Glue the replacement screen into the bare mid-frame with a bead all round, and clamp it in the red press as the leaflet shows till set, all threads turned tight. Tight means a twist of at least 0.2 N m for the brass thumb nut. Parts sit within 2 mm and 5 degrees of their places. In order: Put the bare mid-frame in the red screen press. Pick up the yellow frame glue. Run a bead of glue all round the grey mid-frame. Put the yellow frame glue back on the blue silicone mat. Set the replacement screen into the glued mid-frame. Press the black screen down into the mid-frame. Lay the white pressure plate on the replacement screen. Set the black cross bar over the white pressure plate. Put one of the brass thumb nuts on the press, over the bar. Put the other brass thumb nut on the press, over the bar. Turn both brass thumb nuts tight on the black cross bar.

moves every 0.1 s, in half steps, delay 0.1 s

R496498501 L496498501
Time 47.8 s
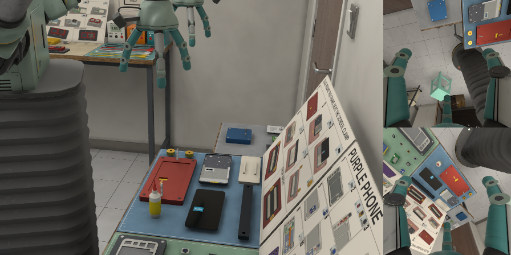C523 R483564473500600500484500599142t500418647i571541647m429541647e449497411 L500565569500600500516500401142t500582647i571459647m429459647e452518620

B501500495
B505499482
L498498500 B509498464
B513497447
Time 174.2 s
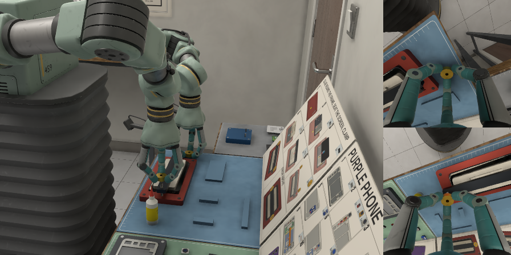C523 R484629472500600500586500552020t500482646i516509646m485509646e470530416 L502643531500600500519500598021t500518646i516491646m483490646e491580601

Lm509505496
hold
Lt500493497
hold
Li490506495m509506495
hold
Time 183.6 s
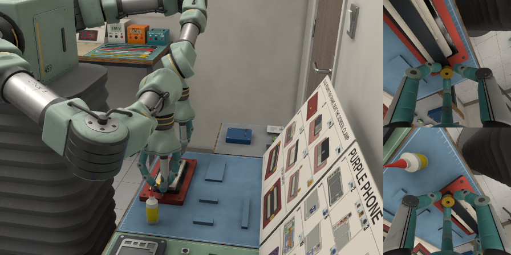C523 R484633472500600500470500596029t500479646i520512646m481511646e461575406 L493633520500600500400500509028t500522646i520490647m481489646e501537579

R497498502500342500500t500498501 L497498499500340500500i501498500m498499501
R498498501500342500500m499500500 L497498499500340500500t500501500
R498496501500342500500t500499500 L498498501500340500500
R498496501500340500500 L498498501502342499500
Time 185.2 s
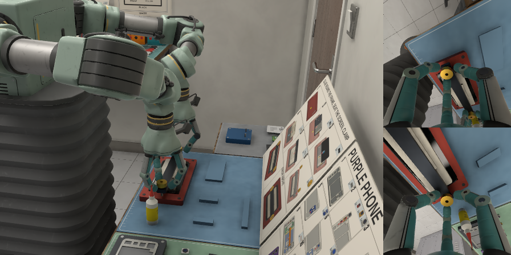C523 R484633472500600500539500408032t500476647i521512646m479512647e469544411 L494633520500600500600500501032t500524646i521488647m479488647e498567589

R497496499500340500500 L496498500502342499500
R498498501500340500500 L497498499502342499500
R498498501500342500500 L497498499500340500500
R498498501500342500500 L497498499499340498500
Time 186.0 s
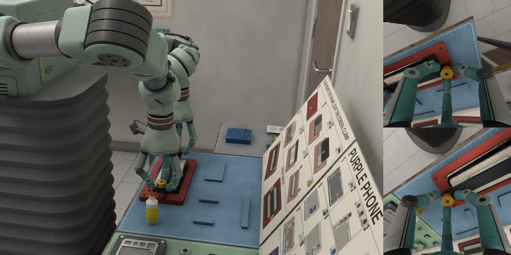C523 R484633472500600500592500540032t500476647i521512646m479512647e471532417 L494633520500600500498500600032t500524646i521488647m479488647e494582589

L497496499
hold
hold
hold
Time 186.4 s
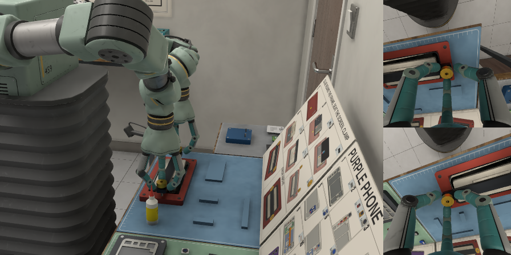C523 R484633472500600500586500552032t500476647i521512646m479512647e471532418 L493633520500600500484500599032t500524646i521488647m479488647e493584589

R498496501
hold
R498496501499502498500t500508500i493496500m507496500 L498498501500502500500t500493500i493504500m505503500
R498498501499506498500t500502499i498499499m502499499 L498498501500506500500t500490500i491505500
R498498501497514499500t500505498i494496497m507496497 L498498501500514500500t500496501i495503500m505503500
R498498501498524501500t500505500i496498500m504498500 L498498501500524500500t500501500i500500499m505503500
R498498501500550500500t500503501i502501501m498501501 L500498500500550500500t500498499i496503498m502501499
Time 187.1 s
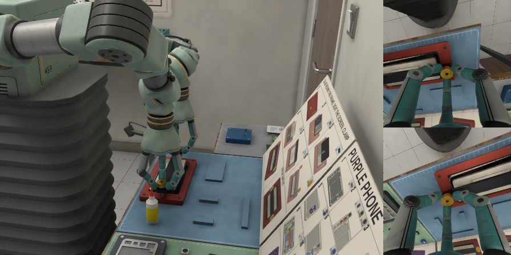C523 R484633472500600500587500550024t500480646i518510646m483510646e471532418 L493633520500600500486500599022t500518647i517490648m483490647e494583589

R498498501500588500500t500499500i500501500m500499500 L498498501500588500500t500493497i492505496m505503497
R498498501500622500500t500502498i495497497m505496497 L497498499500622500500t500491497i489507496m508504496
R498498501500644500500t500506496i491495495m509495495 L497498499500646500500i490507496
R498498501500654500500m509495496 L497496499500654500500i491507496
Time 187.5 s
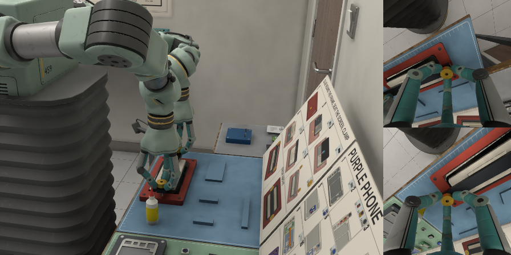C523 R484633472500600500598500517023t500481646i517510646m483509646e471534417 L493633520500600500521500598021t500518647i516490647m484492647e495580590

R498498501500658500500i493497497m506497497 L498496501500658500500t500492497m509503496
R498496501499660498500i493496497m507496496 L498496501500660500500t500491496i490508495m510503495
R498496501499660498500 L498498501500660500500t500490495i489509494m511504494
R498496501499660498500 L498498501500660500500m512504495
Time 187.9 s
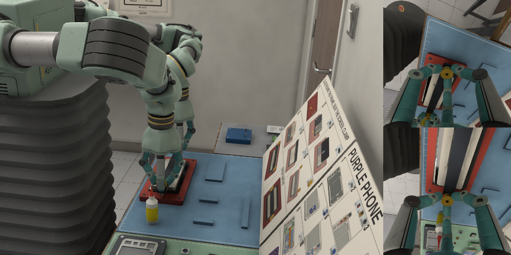C523 R484633472499600500582501442021t500481646i516509645m485509645e470540413 L493633520500600500584500554020t500518647i515490647m484492647e497572590

R498496501500660500500m507496497 L498496501500660500500m512504495
R498496501500660500500 L498496501500660500500t500490496
R497496499500660500500 L498496501500660500500i489510494
R497496499499662498500 L497496502500660500500
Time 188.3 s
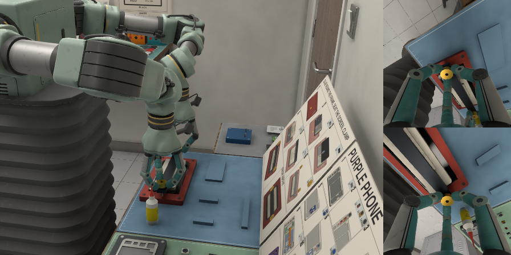C523 R484633473499600500514500401021t500481646i516509645m484509645e468547410 L494633520500600500597500476020t500517646i515490647m484492647e499563589

R497496499499662498500 L497496502500660500500
R497496499499662498500e489542485 L497496502500660500500
R499496498500660500500 L498496501501660502500
R497496499500660500500 L498496501501660502500
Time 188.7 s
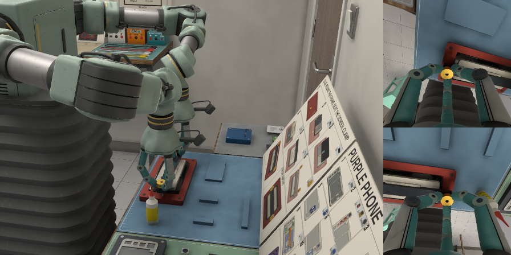C523 R484633473500600500437500422021t500481646i516509645m484508645e467554408 L493633520500600500549500413020t500518647i515491647m484492647e500556587

R497496499500660500500 L498496501500660500500
R497496499500660500500 L498496501500660500500
R497496499500660500500 L499496503500660500500
R497496499500660500500 L499496503500660500500
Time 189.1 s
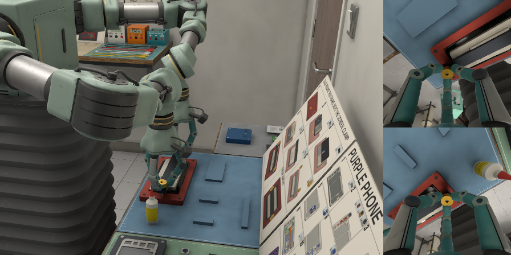C523 R484633473500600501400500492021t500481646i516509645m484508645e465561406 L493633519500600500470500405020t500518647i515491647m484492647e501549584

R497496499500660500500 L499496503500660500500
R497496499498660501500 L498496501500660500500
R497496499498660501500 L498496501500660500500e500454472
R497496499500660500500m507494496 L500496500500660500500
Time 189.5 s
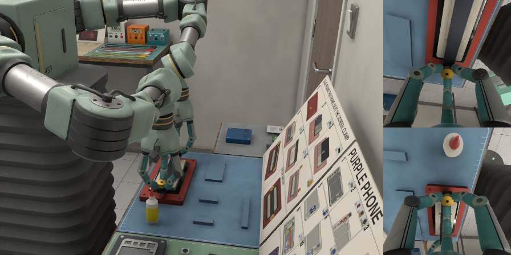C523 R484633473500600501426500567021t500481645i516509645m484509646e463569406 L493633520500600500410500457020t500518647i516492647m484492646e501542581

R497496499500662500500 L500496500500660500500t500491496i491507495m510503496
R497496502500662500500 L500496500500660500500t500490495i490508494m511504495
R497496502500660500500 L500496500500660500500t500489495i489508494
R498496501500636500500 L500496500500636500500
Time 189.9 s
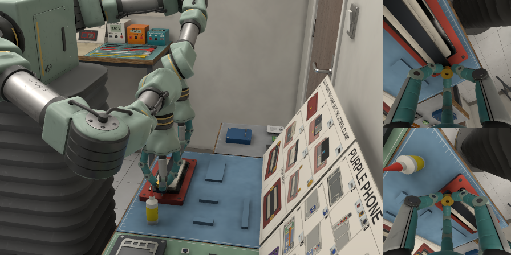C523 R484633472500600500498500600021t500482645i516509645m484509646e461577406 L493633520500600500407500536020t500518647i516491647m484492647e501535578

R498496501500592500500 L500496500500592500500
hold
hold
hold
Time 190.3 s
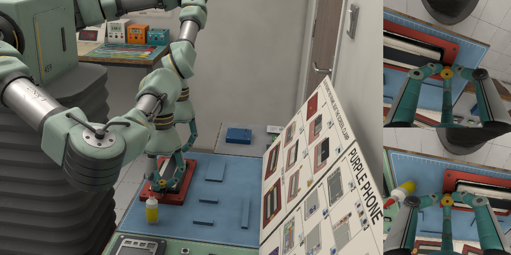C523 R484633472500600500553500585021t500482645i516509645m484509646e459583408 L493634520500600500441499581020t500518647i516492647m485491647e501531575

L500496500499502498500
hold
hold
hold
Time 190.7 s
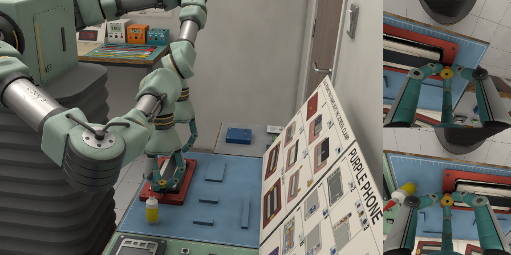C523 R484633473500600500555500583021t500482645i516509645m484509646e459583408 L493634520500600500444500583020t500518647i516492647m485491647e501531575

hold
hold
R497494502
Rt500505498i492497496m507493496
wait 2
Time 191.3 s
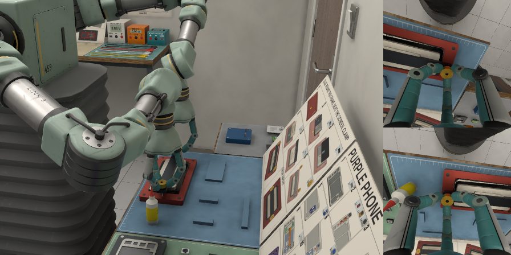C523 R484633473500600500555500583021t500481646i516509645m484508646e459583408 L493634520500600500444500583020t500518647i516492647m485491646e501531575

R498494501500482500500t500503499i496498498m504497498 L498496501500480500500t500495498i494504498m505503498
R498494501500458500500t500501500i501500500m500501500 L498496501500456500500t500499500i499500500m500500501
R498494501500418500500t500499500i502501500m499501500 L498496501500418500500t500501500i501499500m499499500
R498496501500384500500t500497499i503501500m499502499 L498498501500384500500t500503499i502498499m498499499
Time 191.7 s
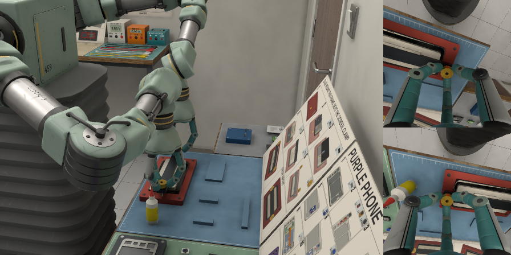C523 R484633473500600500547500589023t500481646i516510645m482508646e460582408 L493633520500600500436500577022t500519647i518492648m484491647e501531575

R498498501500360500500 L498498501500360500500t500504499i502497499m497498499
R498498501500348500500t500499500m500501500 L498498501500348500500t500505500i504496500m495498500
R498498501500344500500t500499501m498501501 L498498501500344500500t500503500i503498500m496498500
R498498501500342500500t500499501i502501501m498502501 L497498499500342500500
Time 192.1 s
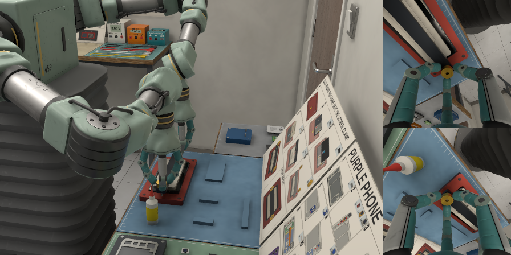C523 R484633473500600500480500598027t500478645i518511645m482510646e461576407 L494633520500600500402500519031t500524647i521488647m480489647e501536578

R498498501500342500500t500498501 L496498500500340500500i500500499
R498498501500342500500i502501501m498501500 L497498499502340499500
R498498501500342500500 L498498501502340499500
R498498501500342500500t500499500 L498498501500340500500
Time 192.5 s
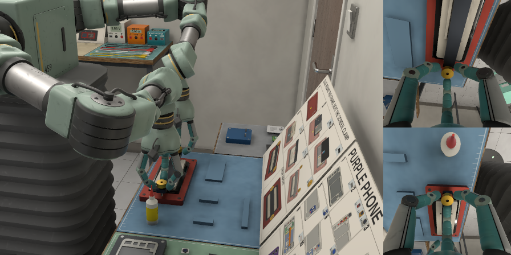C523 R485633473500600500415500553031t500477646i520512646m480512646e464567406 L493633520499600500419500442033t500524647i521488646m479488646e501542582

R497496499500342500500 L498498501499342498500
R497496499500342500500 L497498502499342498500e496544518
R497496499500340500500 L497498502500342500500
R497498502500340500500 L497498502500340500500
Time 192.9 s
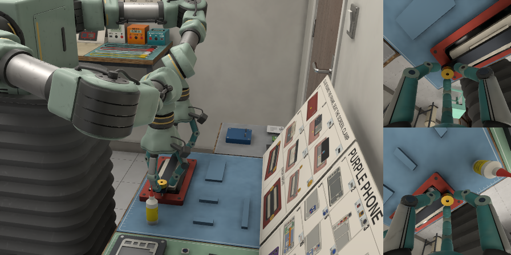C523 R484633473500600500403500476032t500476646i520512646m479512646e466560407 L494633520500600500486500401033t500524647i521488646m479488646e501549585

R498498501500340500500 L497498499500340500500
R498498501500342500500 L498498501502340499500
R498498501500342500500 L498498501502342499500
R497496499500342500500 L498498501500342500500
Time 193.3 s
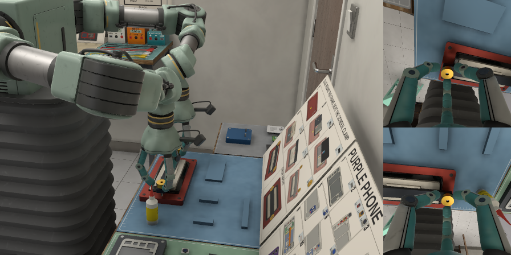C523 R484633473500600500451500413032t500476646i520512646m479512646e467552409 L493633520500600500562500422033t500524647i521488646m479488646e500556587

R497496499500340500500 L497498499500342500500
R497496499500340500500 L497498499500340500500
R498498501501340502500 L498498501500340500500
R498498501500342500500 L498498501500340500500
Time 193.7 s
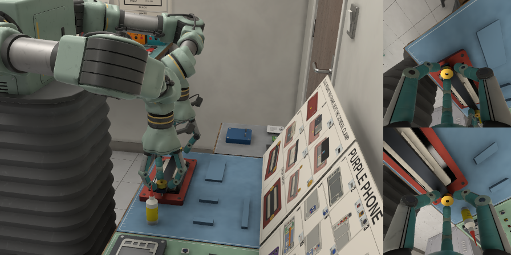C523 R484633473500600500529500404032t500476646i520512646m479512646e469545411 L493633520500600500600500491033t500524647i521488646m479488646e499564589

R498498501500342500500 L498498501500342500500
R497498499500342500500 L498498501502342499500
R497496499500340500500 L497498499502342499500
R497498499500340500500 L497498499502340499500
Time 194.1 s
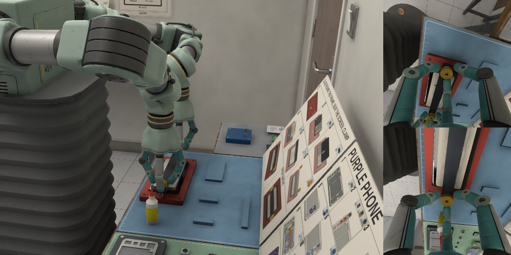C523 R484633473500600500589500455032t500476646i520512646m479512646e470539414 L494633520500600500575500566033t500524647i521488646m479488646e497572590

R498496501500340500500 L497498499500340500500
R498498501500348500500 L498498501499348498500
R498498501500386500500 L498498501500386500500
L497498502500430500500
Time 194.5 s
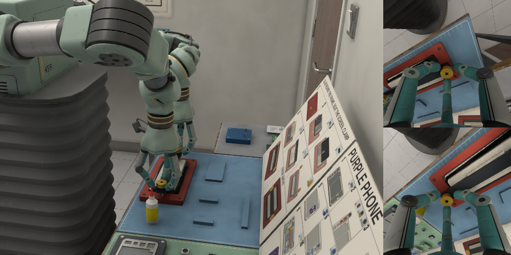C523 R484633473500600500594500533032t500476646i520512646m479512646e471533418 L494633520500600500505500600033t500524647i521488646m479488646e494580589

R497498499 L497498499
L497498499
R497498499500496500500
hold
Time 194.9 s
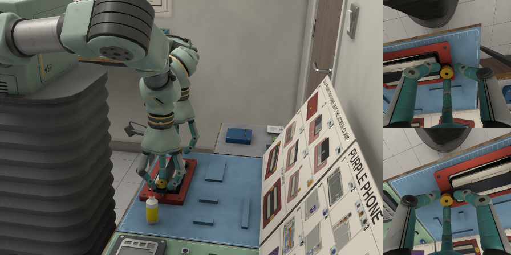C523 R485633473500600500586500551032t500476646i520512646m479512646e471531419 L494633520500600500484500599033t500524647i521488646m479488646e493583589

hold
hold
R497498499499504498500t500504500i497499500m503499500 L497498499500504500500t500496500i497501500m503502500
R497498499499510498500t500510500i492495500m509495500 L497496499501510497500t500492500i493504500m507504500
R497498499499520498500t500503499i496498499m504498499 L497496499501520497500t500496499i495502499m505503499
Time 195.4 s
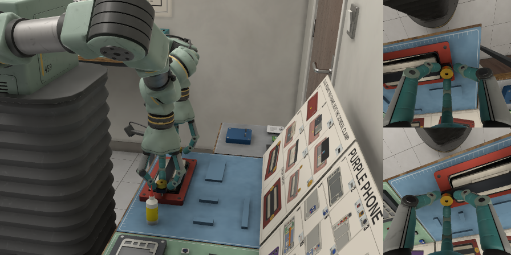C523 R485633473500600500586500551029t500478646i519511646m480511646e471531419 L493634520500600500485500599030t500522647i520489646m480489647e493583589

R497498499500534500500t500501500i499499500m501500500 L497496499499534498500t500498500i498501500m502501500
R497498499500568500500t500503499i498499499m502499499 L498496501500570500500t500499499i498501499m502501499
R497498499500606500500t500507498i493496497m507496497 L498496501500606500500t500495499i494504498m506503498
R497498499500636500500t500510496i489494495m511493495 L498496501500636500500t500491497i490506496m510505496
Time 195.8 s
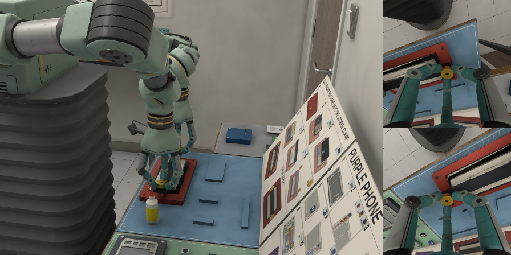C523 R484633473500600500594500533022t500481647i517509646m483510646e471532418 L493633520500600500505500600023t500519646i517490647m483491646e494582589

R498498501500652500500t500508497i491495496m508494496 L498498501500650500500t500491497i489507495m511506495
R498498501500656500500t500506498i492496497m507495497 L498498501500656500500t500491496
R498498501500658500500t500507497i491495496m507494496 L498498501500658500500
R498498501500660500500t500508496i490495495m509494495 L498496501500660500500
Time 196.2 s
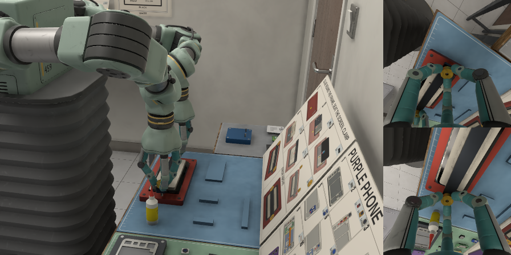C523 R484633473500600499592500460021t500482647i516509646m484509646e470537415 L493633520500600500572500570020t500518646i516491646m484491646e496574590

R498498501500660500500t500509496i490494495m510493495 L498496501500660500500i491507495
R498498501500660500500 L497496499500660500500
R497496499500660500500 L497496499500660500500
R497496499499660498500e491542484 L498496501500660500500
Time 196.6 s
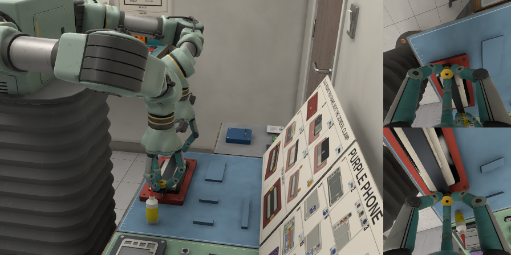C523 R484633473499600500534500406020t500482646i515509646m484509646e469544411 L493633520500600500600500496020t500518646i516491646m484491646e498566589

R497496499499662498500 L498496501500660500500
R498498501499662498500 L498496501500660500500
R498496501500662500500 L498496501500660500500
R498498501500660500500 L498496501500660500500
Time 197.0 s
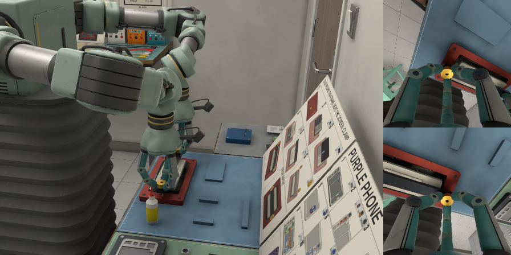C523 R484633473500600500455500411020t500482646i516509646m484509646e468550409 L493633520500600499565500424020t500518646i516491646m484491646e500558588

R497498499500660500500 L498496501500660500500
R497498499500660500500 L498496501500660500500
R497496499500660500500 L498496501500660500500
R497496499500660500500 L498496501500660500500
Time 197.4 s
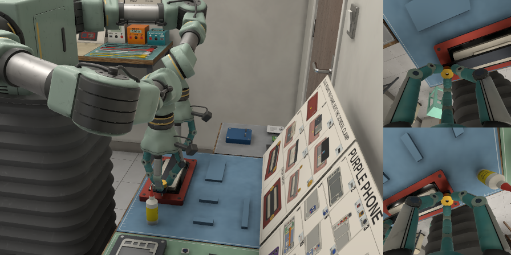C523 R484633473500600501404500472020t500482646i516509646m484509646e466558407 L493634520500600500490500401020t500518646i516491646m484492646e501551586

R497496499500660500500 L498496501500660500500
R497498499500660500500 L498496501500660500500
R497498499500660500500 L498496501500660500500
R497498499500660500500 L498496501500660500500
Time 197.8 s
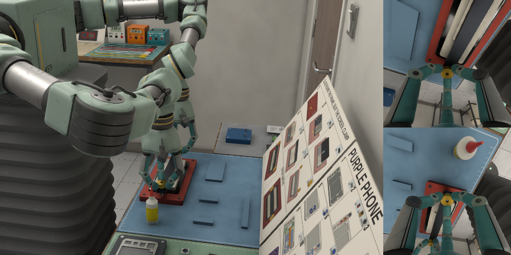C523 R484633473500600501414500550020t500482646i516509646m484509646e464566406 L493634520499600500421500439020t500518646i516491646m484492646e501544582

R497496499498660501500 L498496501500660500500
R497496502498662501500 L498496501500660500500
R497496502498662501500 L498496501500660500500
R497496502500660500500 L498496501500660500500e497456470
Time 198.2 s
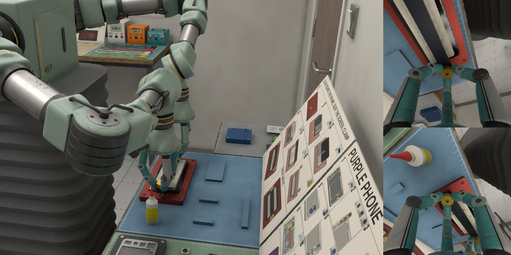C523 R484633473500600500478500597020t500482646i516509646m484509646e462574406 L493634520500600500401500516020t500518646i516492646m484492646e501538579

R496496500500652500500 L498496501500654500500
R496496500500614500500 L498496501500616500500
R497496502500570500500
hold
